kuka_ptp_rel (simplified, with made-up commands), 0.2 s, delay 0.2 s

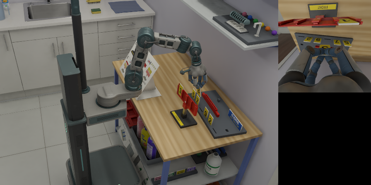R joints 4 20 5 102 1 59 -67, 592 -181 1056, 21 -10 -97, 74 67 9, 5, tips 0 -11 157, 12 0 157, 0 13 156, -12 0 157. Torso joints 592. Base. Camera -338 -1370 2093, 32 73 -61, 93 -38 4

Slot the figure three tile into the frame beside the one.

PTP_REL {A1 1.66, A2 -0.20, A3 -0.57, A4 -4.04, A5 -0.82, A6 10.87, A7 -0.99}
GRIP(0.0)
